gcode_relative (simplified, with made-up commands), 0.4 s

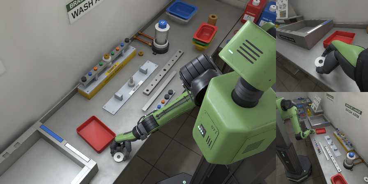R 340 -242 18, 42 47 -78, 74 -67 0, 27, tips 16 17 124, 14 73 125, 6 44 64, -10 41 57. Base. Camera 462 286 1183, -23 -57 -79, -93 36 1

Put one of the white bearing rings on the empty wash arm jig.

G91 G1 X12.4 Y-3.7 Z59.9 A-0.1 B0.0 C0.5 S11.5
M100 (middle) 0.0 1.0 -1.6
M100 (ring) 0.0 1.2 -1.5
